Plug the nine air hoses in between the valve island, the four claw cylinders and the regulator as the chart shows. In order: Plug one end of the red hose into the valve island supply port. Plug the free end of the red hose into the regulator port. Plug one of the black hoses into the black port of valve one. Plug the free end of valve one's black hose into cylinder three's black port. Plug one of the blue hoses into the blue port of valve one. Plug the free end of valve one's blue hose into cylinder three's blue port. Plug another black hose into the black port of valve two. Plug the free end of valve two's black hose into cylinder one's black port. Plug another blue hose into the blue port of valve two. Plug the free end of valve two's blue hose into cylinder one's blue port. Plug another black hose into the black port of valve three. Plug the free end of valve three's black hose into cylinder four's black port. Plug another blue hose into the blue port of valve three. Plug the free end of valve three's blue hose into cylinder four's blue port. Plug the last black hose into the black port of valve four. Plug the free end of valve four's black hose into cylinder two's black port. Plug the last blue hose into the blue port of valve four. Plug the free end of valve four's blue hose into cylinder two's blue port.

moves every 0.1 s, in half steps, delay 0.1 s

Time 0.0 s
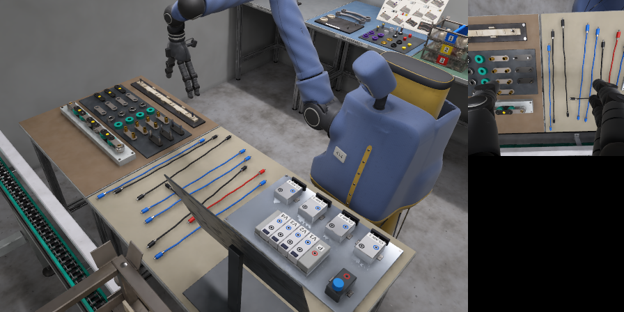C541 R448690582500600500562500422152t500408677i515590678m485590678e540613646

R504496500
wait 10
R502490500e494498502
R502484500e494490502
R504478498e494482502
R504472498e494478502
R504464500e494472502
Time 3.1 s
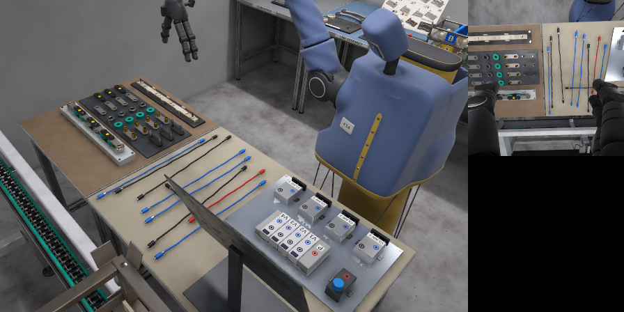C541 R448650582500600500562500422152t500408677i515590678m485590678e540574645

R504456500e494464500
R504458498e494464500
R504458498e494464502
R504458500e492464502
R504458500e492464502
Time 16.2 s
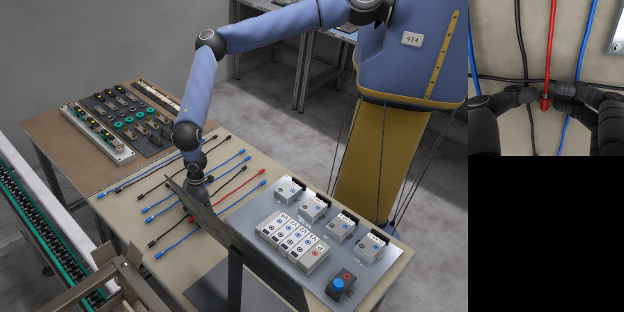C541 R466771479496600495571499429022t500476659i515521658m485522660e480654587

Rt500505500i500503502m500495500
Rt500505500i500502502m500495500
R502510502t500504500i500502502m500495500
Rt500504500i500503503m500495500
Rm500495500
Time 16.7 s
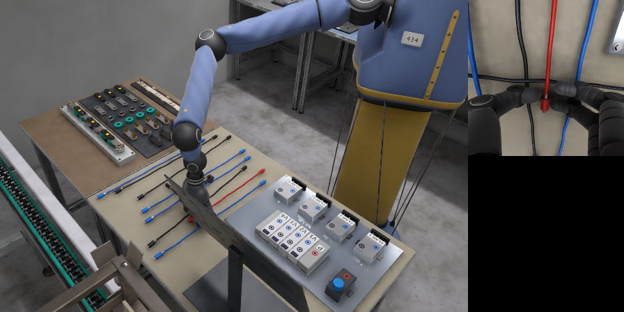C541 R466771479496600495571499429015t500481659i515522658m485516660e480654587

Rt500504500i500503503m500495500
Rt500501500m500499500
Rt500506496i500497501m500494497
Rt500514491i500491498m500488493
Rt500520487i500486495m500483490
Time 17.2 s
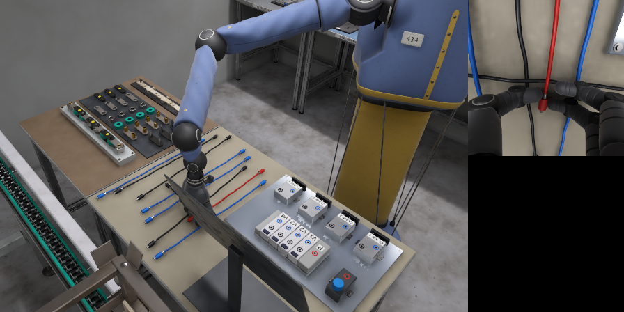C541 R466771479496600495571499429011t500483659i515522657m485512661e480654587

Ri500487496
Rt500518488m500483491
Ri500489497m500482491
hold
Rt500518487i500489496m500480490
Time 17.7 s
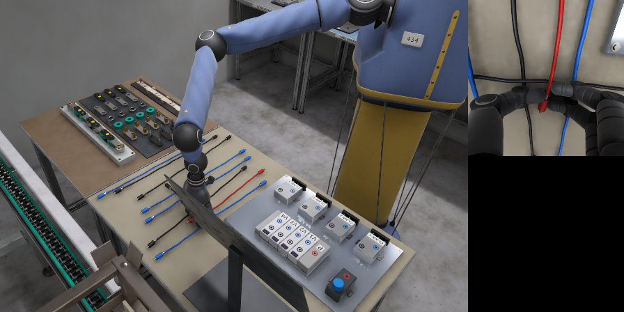C541 R467771479496600494571499429004t500487658i515516656m485512660e480654587

R498502506
R498496506
R500494506
Rt500519486i500491497m500479489
R502496504
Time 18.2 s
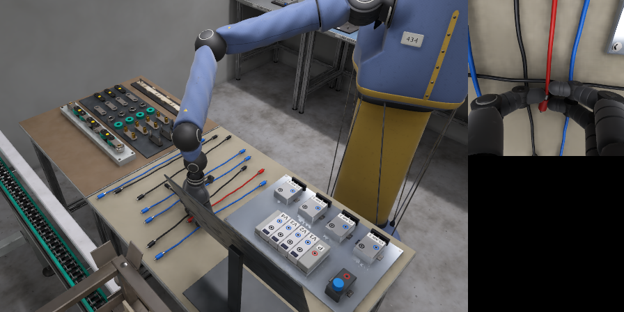C541 R466771479496600495570499429002t500488659i515512655m485512660e480654587

hold
hold
hold
hold
hold
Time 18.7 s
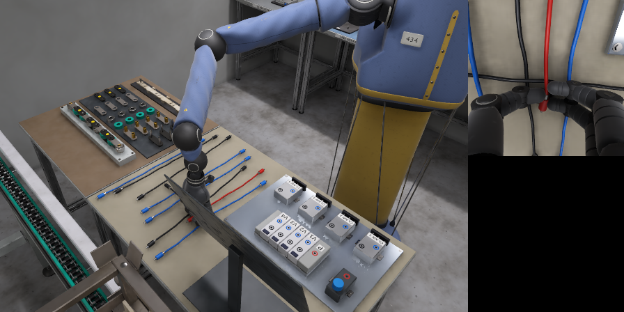C541 R466771480495600495570500429001t500488659i515511656m485512660e480653587

hold
hold
hold
R502470502
R502440500500500500500
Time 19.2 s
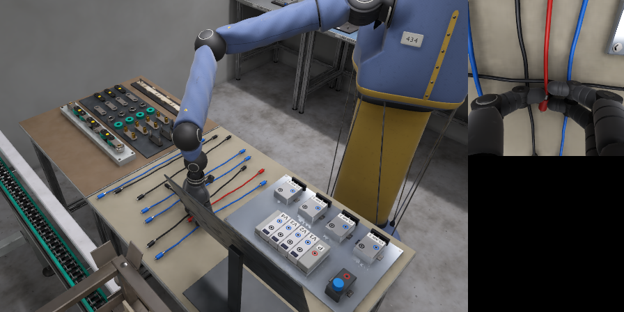C541 R466769480495600495570500429001t500488659i515511656m485512660e480653588

R504416498500504494500
R508408496502508488500
R512420490504510484500
R514438486504510484500
R516446484504510486500e497476470
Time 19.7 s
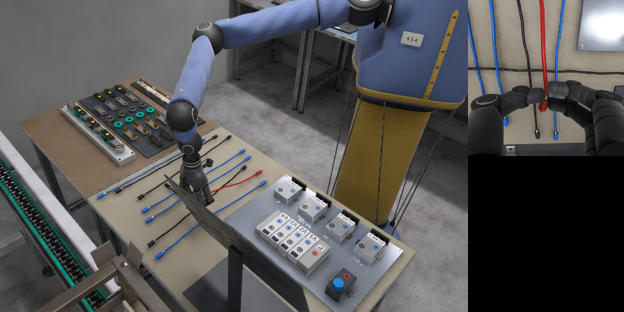C541 R468748478505600496565494424001t500488659i515511656m485512660e478647586

R518446484502510486500e493458470
R520442482502510486500e493452470
R522442482502512486500e495456472
R522442480502512486500e495456468
R529438475502512484500e497454466
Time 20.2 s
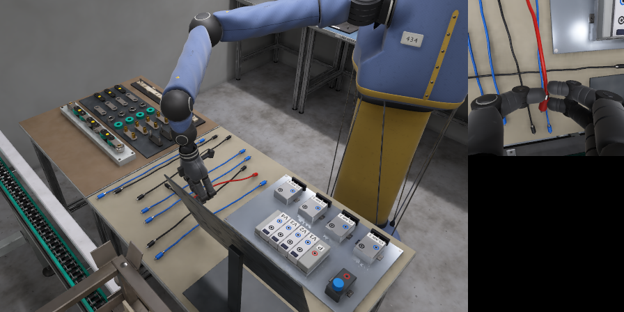C541 R474734473517598497556488418001t500488659i515511656m485512660e476633581

R535432467502514480500e499452460
R541428459502518478500e503456462
R547426453502520478500e505462462
R555430449502522478500t500520486i500492496m500478489e503458456
R559436443500524476500e503458460
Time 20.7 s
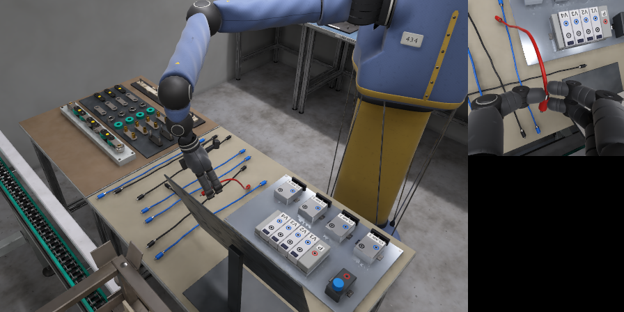C541 R486715461535594494537480409001t500488659i515510656m485512660e476621572

R565446437499524474500e505460464
R569460439501524474500e509480466
R573472439501524472500
R577490440499524472500
R579506444499524472500
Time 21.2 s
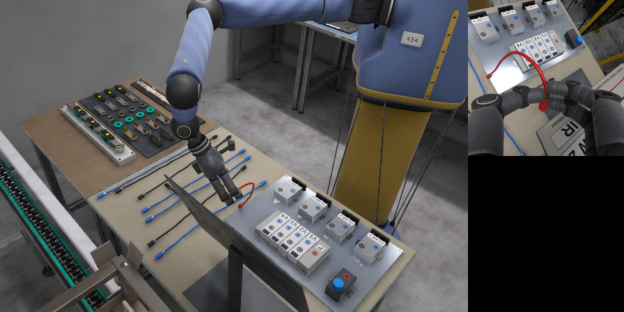C541 R503706445552584485513476404001t500488659i515510656m485512661e477616565

R581522452499524470500
R585536460499522468500
R585548468499520468500e506564504
R585556476499518466500e508568510
R584562488497516466500
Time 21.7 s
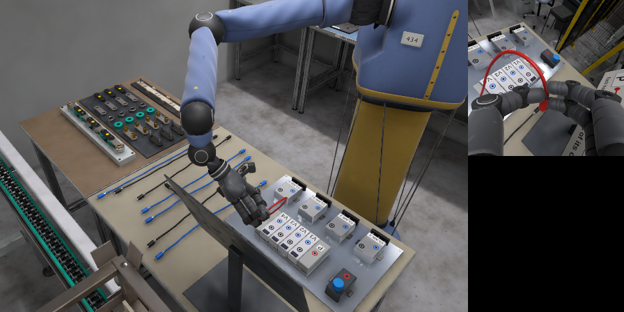C541 R527716431571565474485478404000t500488659i515510656m485512661e479632564

R582566496497514466500
R580566504495514466500
R582566510493512466500
R582564514493508464500
R580560514493508464500
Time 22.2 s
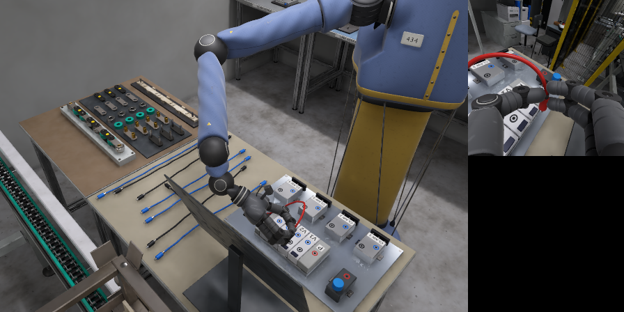C541 R550733431585539465470482406000t500488660i515510656m485512661e483655569

R580556514491506466500e528588519
R576548516489506470500e528580515
R562536511490504476500e530574511
R544524507492504482500e526558505
R524512502496502490500e516534500
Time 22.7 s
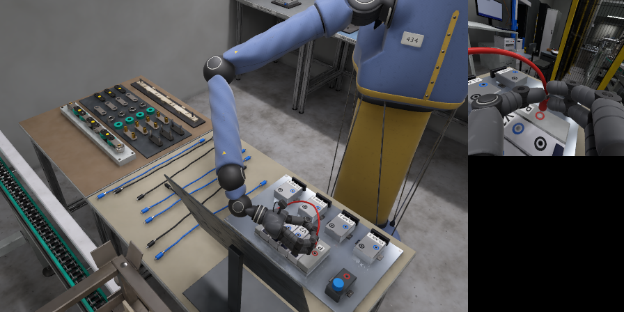C541 R566744434591516461463484408000t500488660i515510656m485512661e488671572

R508502502e506512500
hold
hold
hold
hold
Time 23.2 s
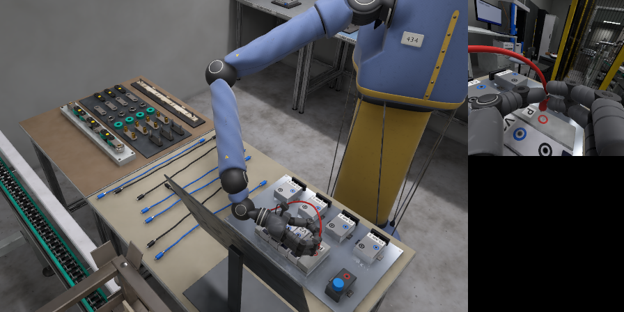C541 R568745434591513460462484409000t500488660i515509656m485512661e490675572

R504496500
hold
R504496500
Rt500521484i500492496m500477488
hold
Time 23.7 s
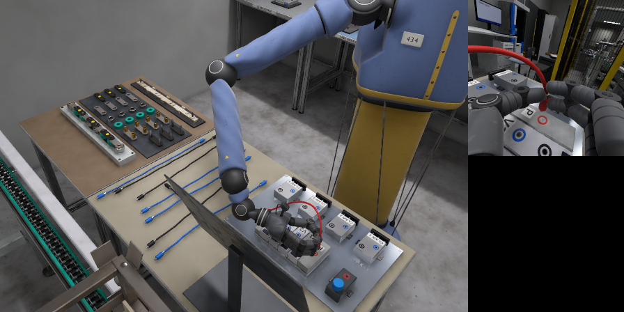C541 R568745433591513460462484409000t500488660i515509656m485512661e490675572

hold
hold
hold
hold
hold
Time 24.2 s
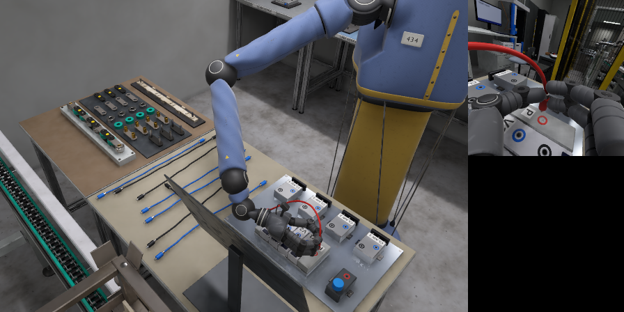C541 R568745433591513460462484409000t500488660i515509657m485512661e490675572

R498498498504500506500
R494500496506500510500
R496504498
R500510500502500502500
R502512502
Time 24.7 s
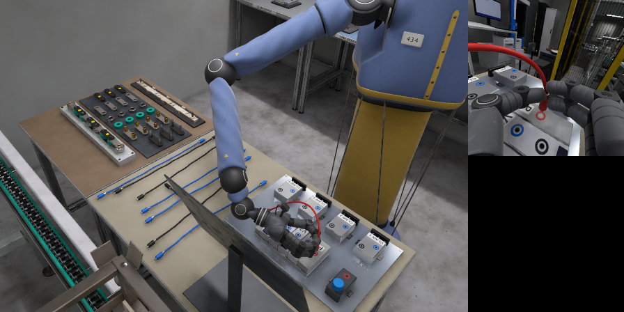C541 R567746433590518460463485408000t500488660i515509657m485512661e489673571

R502512502
R502512502
R504512502
R502516502
R502522504
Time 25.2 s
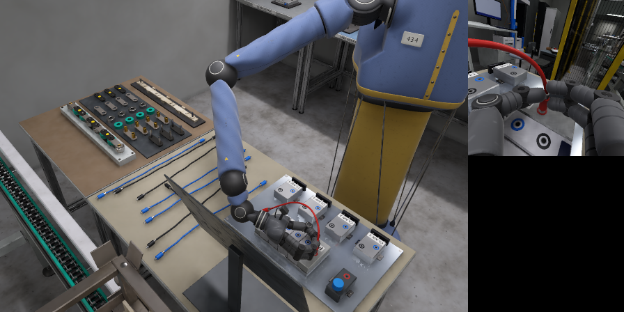C541 R567750433590518460463485408000t500488660i515509657m485512661e490674569

R502526504
R500526504
R500522504
R500522504
hold
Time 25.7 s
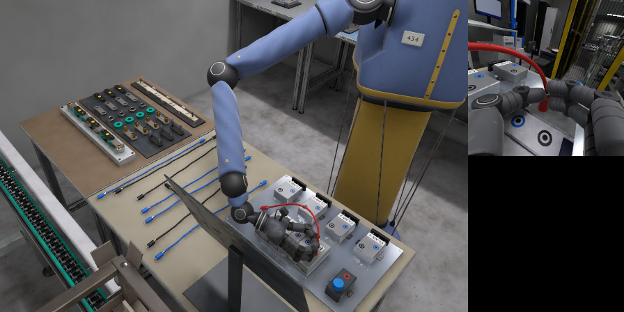C541 R567751433590518461463484408000t500488660i515509657m485512661e491675569

hold
hold
hold
hold
hold
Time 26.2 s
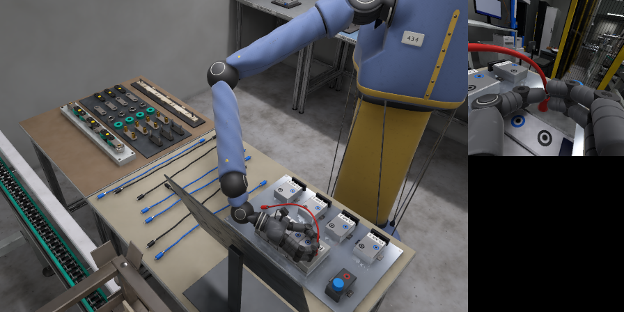C541 R567751433590518461463485408000t500488660i515509657m485512661e491675569

R500506504
R502494502
R504492502
R504492502
hold
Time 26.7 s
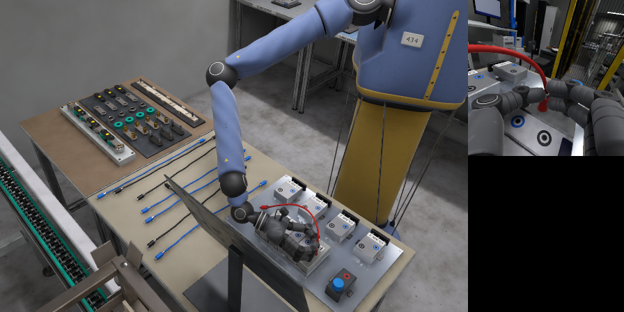C541 R567751433590518460463486408000t500488660i515509657m485512661e490675570

hold
Rt500519486i500494496m500480489
Rt500508492i500501499m500491494
Rt500494498i500510502m500505498
Rt500489500i500512503m500510499
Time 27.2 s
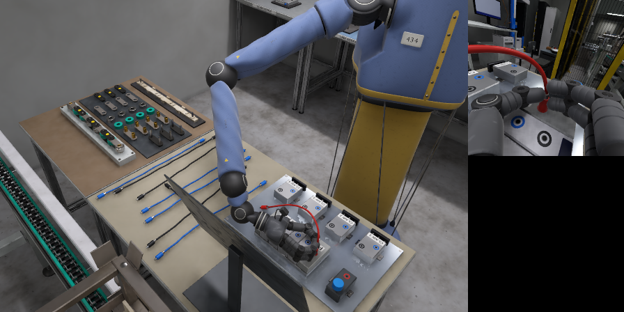C541 R567750433590518460463485408004t500486659i515512657m485513660e491675570

Rt500489501i500511503m500511500
Rt500493500i500506501m500507500
Rt500498499i500502500m500502500
hold
Ri500499500
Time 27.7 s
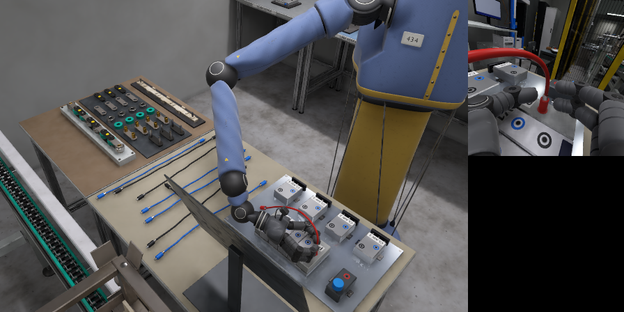C541 R567750433590518460463485408024t500476658i515522660m485522660e491675570

R502498502
R490496508
R468490517
R445482529504500506500
R431472539510500516500e467436527
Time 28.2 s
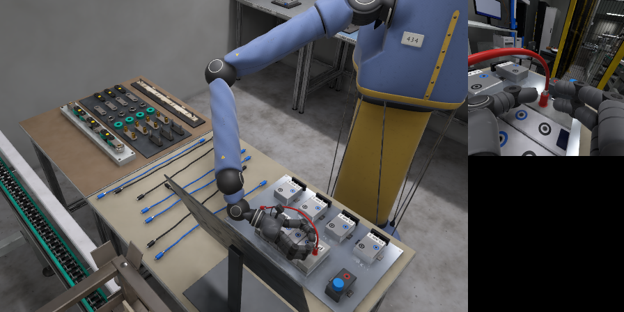C541 R560749436590520460463486408023t500476658i515522660m485522660e488671573

R429466551514502522500e461418539
R431466561517504526500
R437470571519506528500
R442476577519508528500
R448486581519508528500
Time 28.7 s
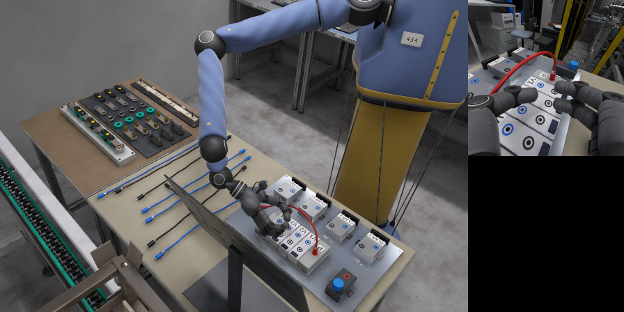C541 R542742451581544461461491409023t500476658i515522660m485522660e480653586

R450494583519508528500
R454502585519510526500
R458508585519510526500
R460514585519510526500
R462518583521508526500
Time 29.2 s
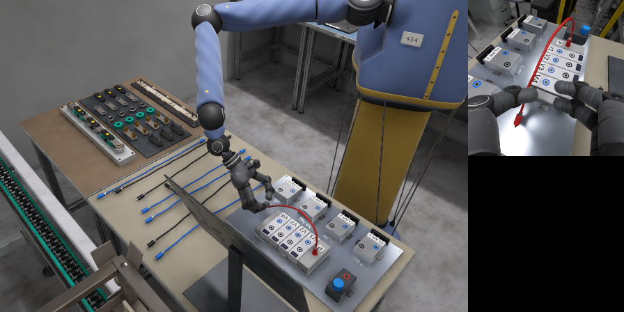C541 R528744475562569464453496412023t500476658i515522660m485522660e476637606

R466522579521508526500
R469526571519506526500
R473526559516504522500
R479522546512502516500
R489516528508500510500
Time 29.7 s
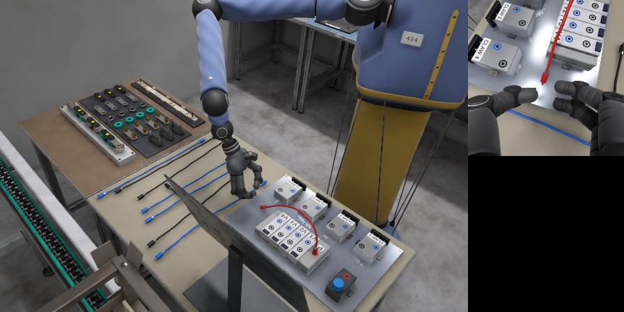C541 R518752496542587474447500415023t500476658i515522660m485522660e477629617

R498506510504500506500
hold
hold
hold
R516502492500508494500
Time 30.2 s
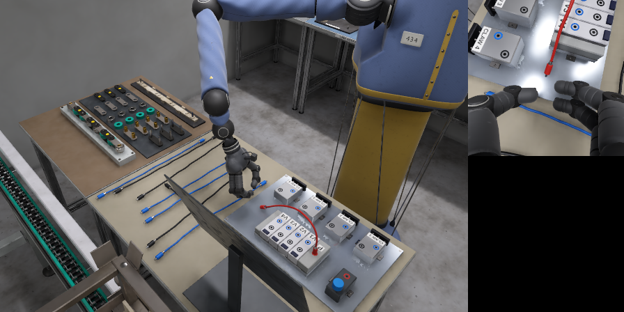C541 R517753497540588475447500415023t500476658i515522660m485522660e477629616

R528510483500516488500
R539516475498520486500
R543518469498524484500
R543522469498522484500e500520484
R539528473498518488500e500520480
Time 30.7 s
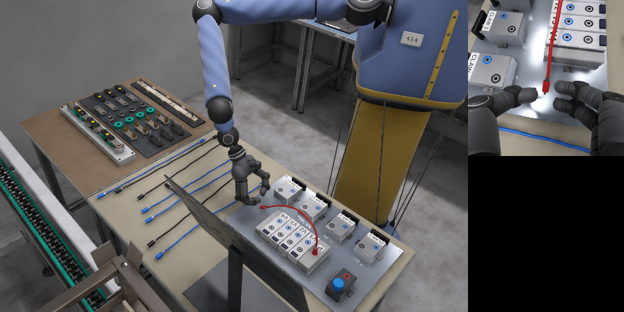C541 R526758490545583468434507425023t500476658i515522660m485522660e477633614

R530528479498510494500
R520524488
R512512494
hold
hold
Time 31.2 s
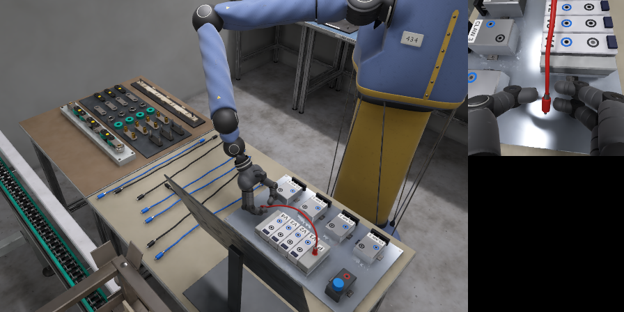C541 R531764486547581465430510429023t500476658i515522660m485522660e477638609

hold
Rt500504500i500496500m500496500
R502498500t500505500m500495500
Ri500495500m500495500
Rt500503500i500495500m500495500
Rt500503500i500496500m500495500
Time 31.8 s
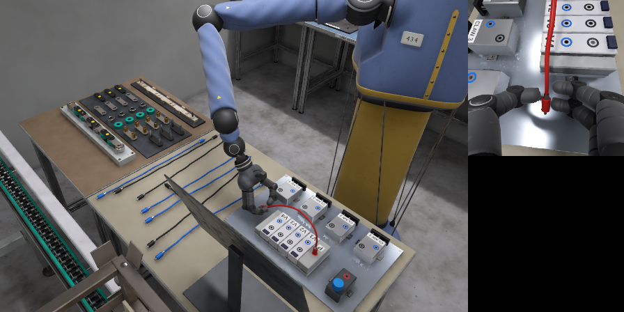C541 R531764485547581465430509429014t500481658i515517660m485517660e477638609

Rt500503500i500495500m500495500
Rt500504500i500495500m500495500
Rt500504500m500495500
Rt500499500i500495500m500501500
Ri500495500
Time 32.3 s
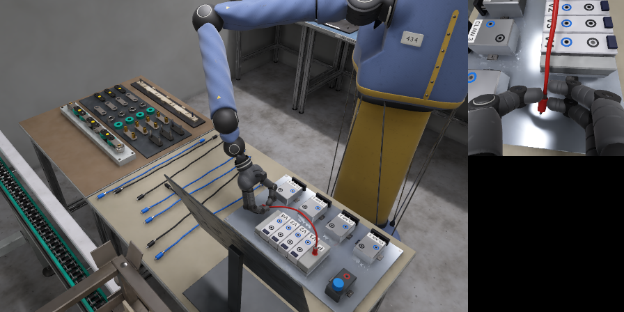C541 R531764486547581465430509429004t500485659i515511660m485512661e477638609

Ri500495500
Ri500495500
Rt500504498i500497498m500497498
Rt500505498
hold
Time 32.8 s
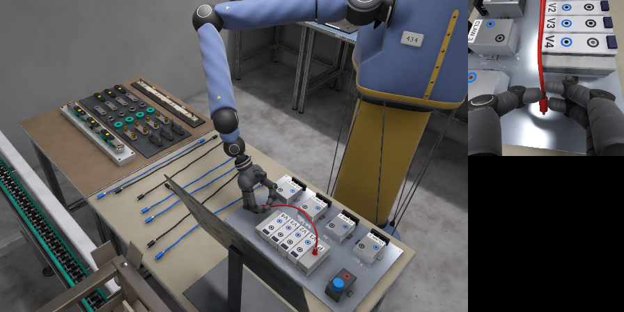C541 R531764486547581465430509429004t500483659i515506661m485513660e477638609

Rm500497499
Rt500504498i500497498m500496499
Rt500505498
Ri500496498
R502492502
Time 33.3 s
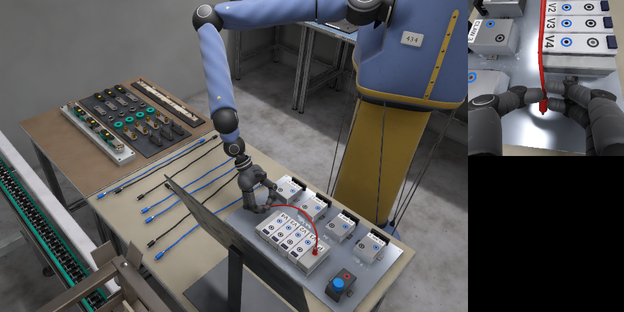C541 R531764486547581465430509429002t500485658i515507660m485512660e477638609

R502470500498502498500t500503499i500497499m500497499
R504444496494502494500
R512432478484506488500
R523432460476512484500t500504498m500497499
R531438447472516481500
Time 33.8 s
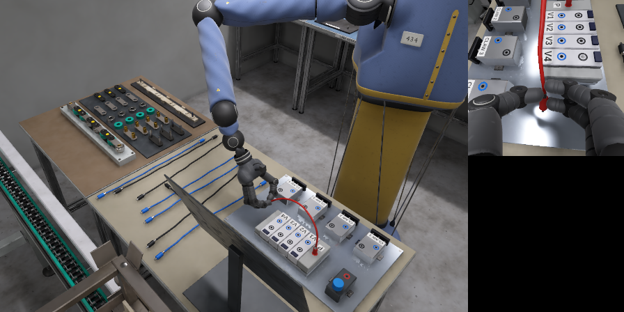C541 R533752482550575456428508431002t500485659i515507660m485512660e477633615

R539444441470516481500
R543452439470518481500i500496498
R549458441470522483500t500505497m500496498
R553462443470524485500
R555466445470526487500t500506497i500495498e502532484
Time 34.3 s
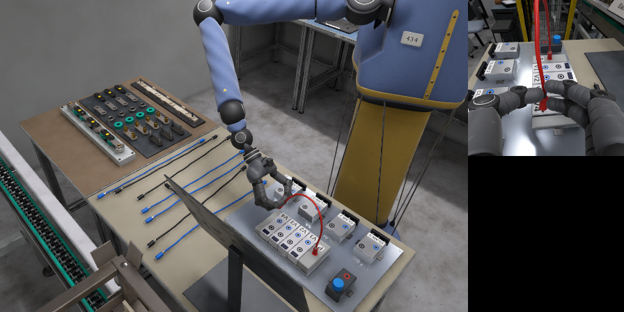C541 R544738465550552431418504443002t500485659i515506660m485512660e478637615

R555472447472528489500m500495498e504544476
R555474449472528491500t500507496i500495497
R559480451474530493500i500494497m500494497
R559482453474532493500t500508496
R559486455476532496500i500494496m500493496
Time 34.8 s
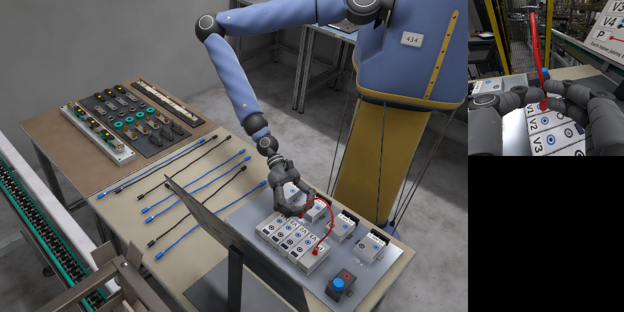C541 R558731450534530411406500465001t500485659i515506660m485512660e480654607

R559490455478534498500t500509495i500493496
R559494455480536498500m500492496
R557498457482536498500t500510495e559628437
R551502459484536500500t500510494i500492495m500491495e565622427
R549504461488534500500e575622430
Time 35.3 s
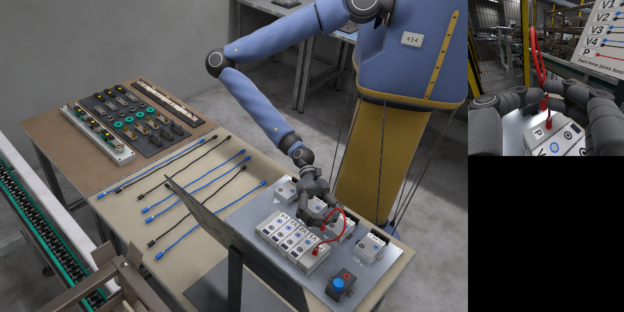C541 R570729438509514401400499491000t500486659i515505660m485512661e490679595

R547508463490534500500t500511494m500490495e587624436
R541512463492534500500
R539516461494534500500t500512493i500491495m500489495
R537522461496534500500
R531526459498536498500t500513492i500490494m500488494
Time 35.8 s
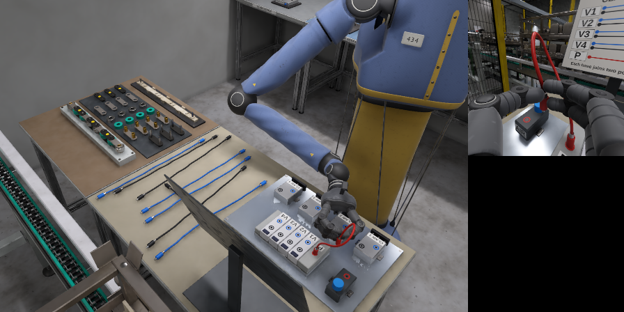C541 R581732426477505403403499523000t500486659i515505660m485512661e520715574

R527538455500536496500e629588433
R525546450502536496500t500514491i500489493m500487493e631576431
R519548458504530496500e623566454
R513542468504522496500e606556484
R506526484504514496500t500515490i500488492m500486492e568536497
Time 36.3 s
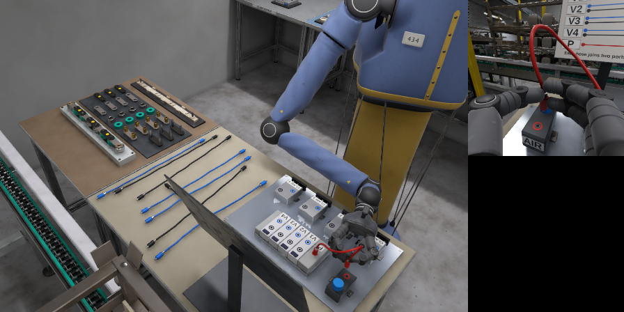C541 R585743414451507413413502550000t500486659i515504661m485512661e551735561

hold
Rt500516490m500485492
hold
R504500500t500517489i500487491m500484491
hold
